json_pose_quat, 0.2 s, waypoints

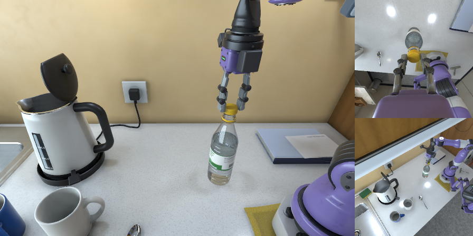R 229 3 235, 0 0 -100, -56 -83 0, 30. Camera 63 337 427, 59 -60 -54, -71 -70 0
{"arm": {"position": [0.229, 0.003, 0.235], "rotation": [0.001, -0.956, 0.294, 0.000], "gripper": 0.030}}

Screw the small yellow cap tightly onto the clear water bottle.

{"arm": {"position": [0.229, 0.003, 0.231], "gripper": 0.021}}
